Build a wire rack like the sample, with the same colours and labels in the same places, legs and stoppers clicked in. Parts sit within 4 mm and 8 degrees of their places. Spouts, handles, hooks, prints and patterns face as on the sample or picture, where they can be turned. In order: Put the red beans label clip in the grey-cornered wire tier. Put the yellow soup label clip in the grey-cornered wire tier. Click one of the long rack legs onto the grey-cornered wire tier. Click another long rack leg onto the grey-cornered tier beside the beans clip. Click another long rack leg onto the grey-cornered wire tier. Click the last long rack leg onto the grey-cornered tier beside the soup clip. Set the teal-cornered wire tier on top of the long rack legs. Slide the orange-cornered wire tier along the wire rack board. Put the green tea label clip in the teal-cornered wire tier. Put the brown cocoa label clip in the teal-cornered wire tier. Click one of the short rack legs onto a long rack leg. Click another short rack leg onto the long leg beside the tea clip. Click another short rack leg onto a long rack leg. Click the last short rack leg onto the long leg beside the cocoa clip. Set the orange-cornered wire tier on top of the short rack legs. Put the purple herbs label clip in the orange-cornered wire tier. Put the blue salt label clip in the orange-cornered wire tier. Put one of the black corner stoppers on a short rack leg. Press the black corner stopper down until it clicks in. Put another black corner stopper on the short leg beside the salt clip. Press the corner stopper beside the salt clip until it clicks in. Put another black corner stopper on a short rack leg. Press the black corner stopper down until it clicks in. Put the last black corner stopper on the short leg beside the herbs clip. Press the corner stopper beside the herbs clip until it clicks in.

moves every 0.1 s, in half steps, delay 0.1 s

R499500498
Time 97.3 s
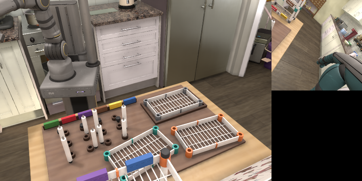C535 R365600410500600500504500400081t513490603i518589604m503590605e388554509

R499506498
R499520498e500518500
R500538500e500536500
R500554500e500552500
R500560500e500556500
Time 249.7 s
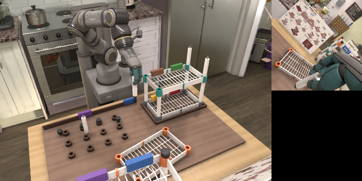C535 R500600414499600500544500410009t513526604i521547605m506549605e438579491

R605482557500482500500
R585510545t502513496m499492496
R560530531500494500500
R532534517
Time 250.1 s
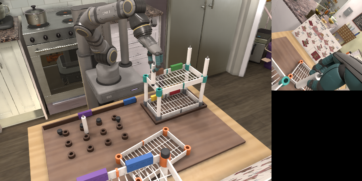C535 R515596422499600500552500415009t513526604i521547605m506549605e443578490

R511526507
R504512502
hold
hold
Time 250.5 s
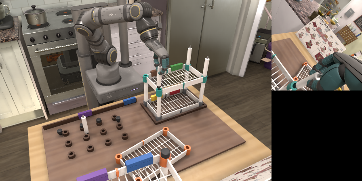C535 R519601425499600500553500415009t514526604i521547605m505548605e444578491

hold
hold
R497500499500500496500
R498502501498500494500
R498506501
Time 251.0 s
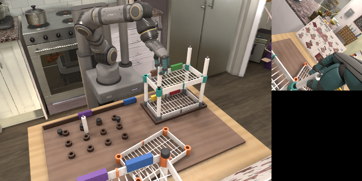C535 R519601425501600499553499415009t514526604i521547605m505548605e443578491

R498510501
R500512500
R499512498
R499512498
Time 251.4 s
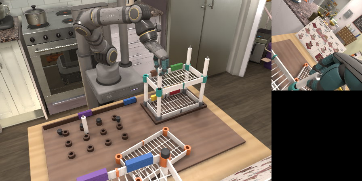C535 R519603425502600499553498415009t514526604i521547605m505548605e442578492

R499512498
hold
hold
hold
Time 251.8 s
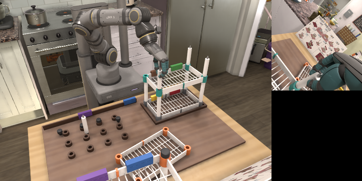C535 R519604425502600499553498415009t514526604i521547605m505548605e441578492

hold
R500502500t502518494i497491496m499491496
R500506500t502520493i497490496m499490495
R499510498i497489496m500489495
R499512498t501514496i499492497m500492497
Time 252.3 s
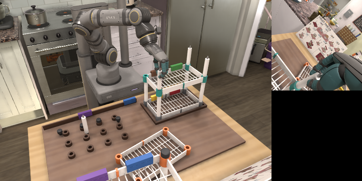C535 R519605425502600499553498415008t514527604i519547605m505548605e441578492

R499512498
R499514498t500515495m499492496
R499516498t501518494i498491497m500491496
R499520498t501520493i497491496m500490495
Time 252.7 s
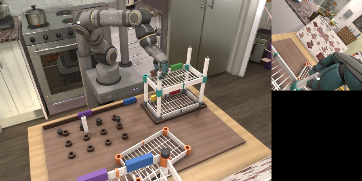C535 R519606425502600499553498415008t514526604i520546605m505548605e441578492

R499522498t501521492i497490496
R499526498
R499530498
R501500497500500500500
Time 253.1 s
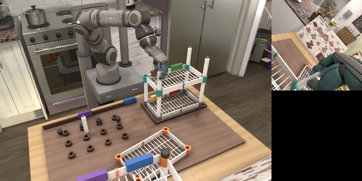C535 R519606425502600498553497415008t514527604i519547605m505548605e441577492

R500500496503500501500
hold
hold
hold
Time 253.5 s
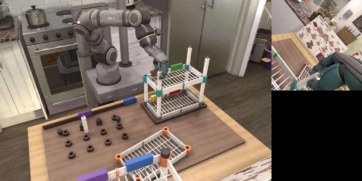C535 R519606425502600499553498415008t514527604i520547605m505548605e441578492

hold
R499502498t501516495i499493497m499492496
Rt500505499i500497499m500497499
R499500498t500499500i500501500m500501500
Rt500499500
R499498498t500499500i500502500m500502500
R499496498t500498500i500502500m500503500
R499482498t500495500i500508500m500508500
R496466498t499488500i499514500m500513500
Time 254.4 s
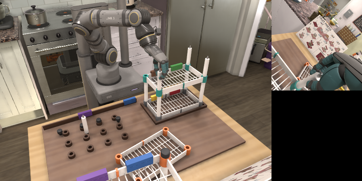C535 R519606425502600499553498415014t514524604i520549605m505551605e441578492

R484448494i500514500m500512500
R466444488t499494500i500509500
R434456478500506500500t500499500
R404476471500514500500e461502513
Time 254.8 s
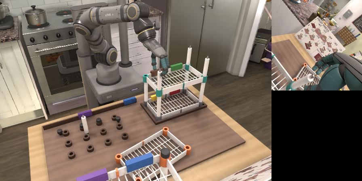C535 R517599424502600499553498415038t513513604i520564605m505564605e442577492

R381506469501522502500
R372528470501528502500
R370548474501534502500
R372558474501540502500
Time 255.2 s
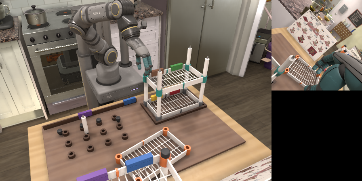C535 R501598419502600499545498411038t513514605i520565605m505565605e434577495

R372562474501542502500e454502543
R374566476502544503500e462502538
R374566476502544503500e468504535
R374568476501544502500
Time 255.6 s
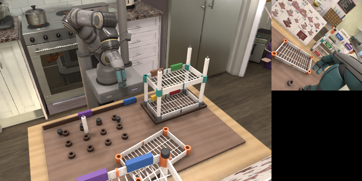C535 R477609414501600499521499402038t513514605i520565605m505565605e425578504

R375568475501540502500
R378568475501534502500
R385572476501528502500
R398576477501520502500
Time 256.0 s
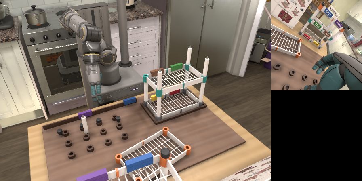C535 R457620410500600500499500400038t513514605i520565605m505565605e421579508

R423572483500512500500e474518500
R453564489e479516497
R478542495500502500500e486510497
hold
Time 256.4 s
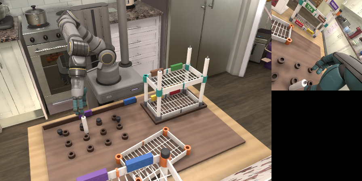C535 R445631408500600500492500400038t513514605i520565605m505565605e418581507

hold
hold
hold
R502512499t500506500i500495500m500495500
R503524498
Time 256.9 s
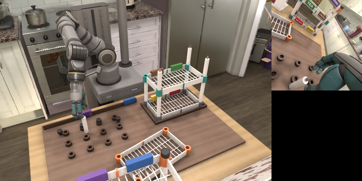C535 R445633408500600500492500400038t513514605i520564605m505564605e418581507

R503540498i500495500m500495500
R503546498t500505500i500495500m500495500
R502546499t500504500i500495500m500495500
R502540499t500504500i500495500m500495500
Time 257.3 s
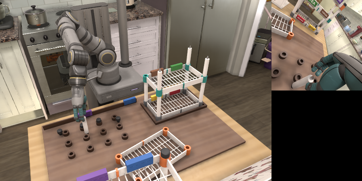C535 R445640407500600500492500400023t513522605i520557605m505557605e418581506

R500528500t500504500i500494500m500495500
Rt500504500i500494500m500495500
R500506500t500504500i500494500m500495500
R502504499t500505500i500494500m500495500
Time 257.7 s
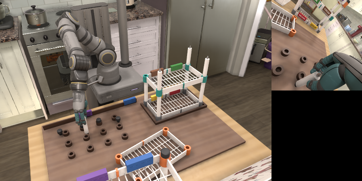C535 R445643407500600500492500400014t513525605i520551606m505552605e418581506

Rt499500500i500499500m500495500
hold
Rt500508498i499495499m500498499
Rt501515496i499492498m500497498
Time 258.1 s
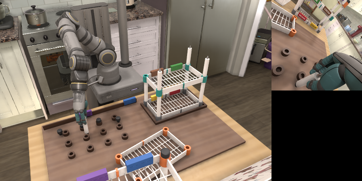C535 R445644407500600500492500400012t513524605i520550606m505548606e418581506

Rt502519494i498491497m500495497
Rt502517494i498491496
R500490500t502517494i498490496m499492496
R500470500
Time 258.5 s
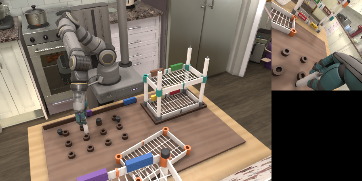C535 R445644407500600500492500400009t512527605i521549606m506549605e418581506

R504444502e498496511
R514420508e502492515
R533408522500496500500e507488522
R560404538500488500500
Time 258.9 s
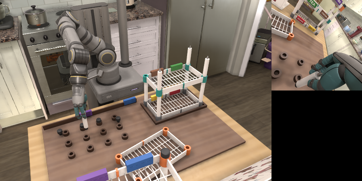C535 R447633409500600500492500400008t512528604i521549606m505548605e418580508

R579408554500480500500
R594414563500470500500
R599420567500464500500t503516495i497489496
R603424570500458500500
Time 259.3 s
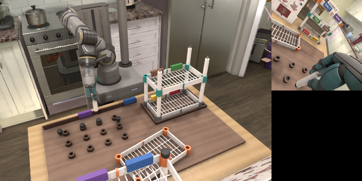C535 R461619418500600500506500400008t512527604i521548606m505548605e420578513

R604426571502456499500
R605428573502452499500
R607430572503452501500
R607432572503454501500
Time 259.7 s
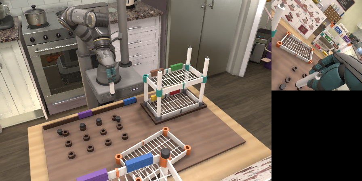C535 R477607430500600500530500405008t512527605i521548606m505548605e419578513

R608436574502456499500
R611442574502460499500
R608458574502468499500
R603482570500476500500
